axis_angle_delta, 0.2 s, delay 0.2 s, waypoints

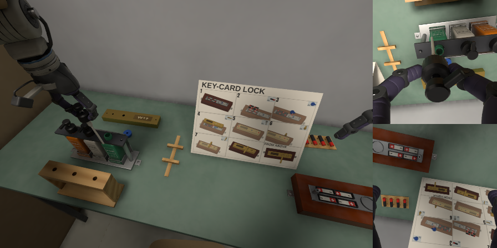R 310 -357 374, 0 0 -100, 0 100 0, 126, tips 0 -74 146, 0 74 147. L 397 291 306, 9 -2 -100, 24 97 0, 26, tips 0 22 145, 0 -20 146. Base. Head 3 49. Camera 94 4 633, 66 3 -75, 5 -100 0

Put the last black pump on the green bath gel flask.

right position: 0.0 0.1 0.0
left position: 3.1 0.0 0.4; rotation: 0.00 -0.01 1.00 37.3; gripper: 1.2; thumb: 0.0 -2.2 -0.9; index: 0.0 2.9 -1.3
base: 0.0 0.0 0.0
